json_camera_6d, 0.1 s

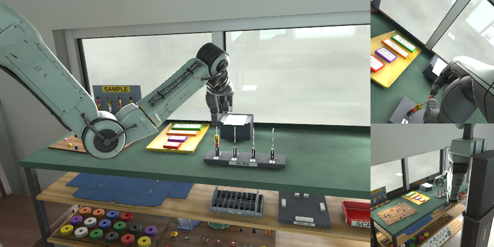R 105 -5 1017, 8 92 38, 28 -38 88, 0, tips 22 41 129, 25 68 131, 8 53 81, -14 50 72. Base. Camera 466, -6 -94 -32
{"arm": {"position": [0.105, -0.005, 1.017], "rotation": [-0.958, -0.036, 0.283, 0.275, -0.381, 0.883], "gripper": 0.000, "thumb": [0.022, 0.041, 0.129], "index": [0.025, 0.068, 0.131], "middle": [0.008, 0.053, 0.081], "ring": [-0.014, 0.050, 0.072]}, "base": [0.000, 0.000, 0.000]}

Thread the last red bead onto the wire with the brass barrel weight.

{"arm": {"position": [0.105, 0.004, 1.021], "rotation": [-0.958, -0.036, 0.283, 0.275, -0.381, 0.883], "gripper": 0.000, "thumb": [0.022, 0.043, 0.128], "index": [0.025, 0.065, 0.129], "middle": [0.008, 0.053, 0.081], "ring": [-0.014, 0.049, 0.072]}, "base": [0.000, 0.000, 0.000]}
